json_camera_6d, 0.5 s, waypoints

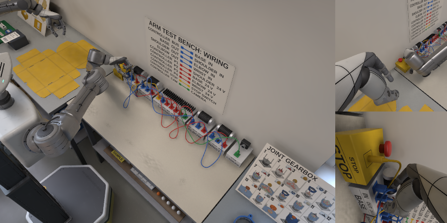R -239 -239 1656, 63 77 15, 66 -62 42, 14, tips 15 29 134, 17 72 135, 7 47 82, -11 44 71. L -622 -451 1524, 14 82 55, -91 33 -26, 12, tips 15 -31 134, 16 -71 135, 7 -47 80, -11 -43 71. Base. Camera 2058, 0 -61 -79
{"right": {"position": [-0.239, -0.239, 1.656], "rotation": [-0.416, 0.168, 0.894, 0.659, -0.622, 0.424], "gripper": 0.014, "thumb": [0.015, 0.029, 0.134], "index": [0.017, 0.072, 0.135], "middle": [0.007, 0.047, 0.082], "ring": [-0.011, 0.044, 0.071]}, "left": {"position": [-0.622, -0.451, 1.524], "rotation": [0.396, 0.465, -0.792, -0.907, 0.334, -0.258], "gripper": 0.012, "thumb": [0.015, -0.031, 0.134], "index": [0.016, -0.071, 0.135], "middle": [0.007, -0.047, 0.080], "ring": [-0.011, -0.043, 0.071]}, "base": [0.000, 0.000, 0.000]}

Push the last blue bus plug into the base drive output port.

{"right": {"position": [-0.275, -0.258, 1.599], "rotation": [-0.485, 0.027, 0.874, 0.698, -0.590, 0.406], "gripper": 0.013, "thumb": [0.015, 0.030, 0.134], "index": [0.017, 0.072, 0.135], "middle": [0.007, 0.047, 0.081], "ring": [-0.011, 0.044, 0.071]}, "left": {"position": [-0.623, -0.450, 1.523], "rotation": [0.397, 0.466, -0.791, -0.907, 0.334, -0.258], "gripper": 0.012, "thumb": [0.015, -0.031, 0.134], "index": [0.016, -0.071, 0.135], "middle": [0.007, -0.047, 0.080], "ring": [-0.011, -0.044, 0.071]}, "base": [0.000, 0.000, 0.000]}
